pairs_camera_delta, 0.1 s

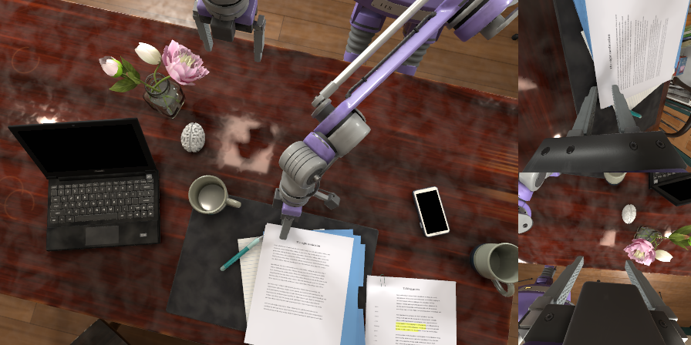R -46 -222 657, 0 17 99, -97 -22 4, 80. L 62 136 886, -9 63 77, -15 75 -64, 27. Camera 923, 0 -17 -99

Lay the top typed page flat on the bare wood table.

R: position x=+0 y=+0 z=+0 | L: position x=-1 y=+1 z=-4 rotation rx=-0.3 ry=+0.0 rz=+0.0
